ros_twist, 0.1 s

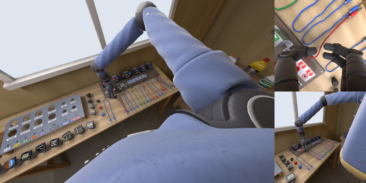R 646 -24 59, -18 -13 -98, -81 58 7, 16, tips 0 -20 158, 15 18 160, -15 18 160. Base. Head -24 57. Camera 123 -32 855, 50 -22 -84, -40 -92 0

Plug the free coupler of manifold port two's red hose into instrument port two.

twist: {linear: {x: 0.001, y: -0.001, z: -0.098}, angular: {x: -0.03, y: 0.04, z: 0.06}}
gripper: {position: 0.015}
thumb: {thumb_x: 0.000, thumb_y: 0.000, thumb_z: 0.000}
index: {index_x: 0.000, index_y: 0.000, index_z: 0.000}
middle: {middle_x: 0.000, middle_y: 0.000, middle_z: 0.000}
cmd_vel: {linear: {x: 0.000, y: -0.001}, angular: {z: -0.01}}
head: {pan: 0.00, tilt: 0.00}
